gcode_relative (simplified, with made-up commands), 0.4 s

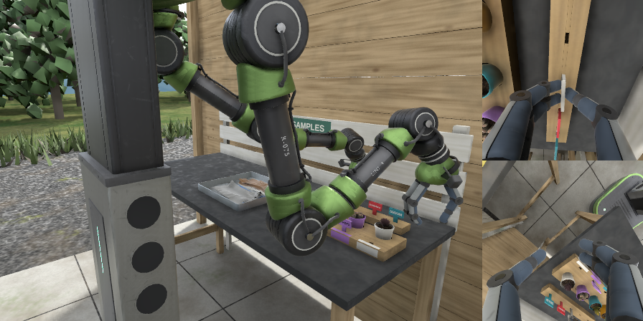R 485 -372 998, 0 0 -100, -80 60 0, 50, tips 0 -34 145, 12 33 146, -12 33 146. L 755 -3 882, 0 0 -100, 100 0 0, 0, tips 0 10 145, 12 -8 146, -12 -7 146. Base. Camera -288 -658 1320, 58 78 -25, 80 -60 -1

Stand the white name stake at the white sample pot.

T1 G91 G1 X0.0 Y0.0 Z0.0 A0.0 B0.0 C0.0 S50.0
T2 G91 G1 X-0.3 Y-0.5 Z24.0 A0.0 B0.0 C0.0 S0.0
